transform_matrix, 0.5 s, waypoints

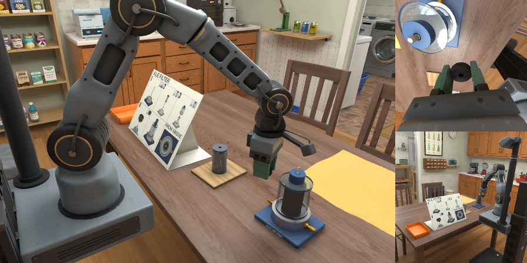R 448 -196 943, 1 0 -100, -90 -44 -1, 38. Base. Camera -29 -635 1358, 48 76 -45, 85 -53 0
matrix: 0.441 -0.898 0.007 0.448 -0.898 -0.441 0.000 -0.196 0.003 -0.007 -1.000 0.943; gripper: 0.038
base: 0.000 0.000 0.000

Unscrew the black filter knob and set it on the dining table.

matrix: 0.437 -0.900 0.006 0.382 -0.900 -0.437 0.001 -0.163 0.002 -0.006 -1.000 0.828; gripper: 0.028
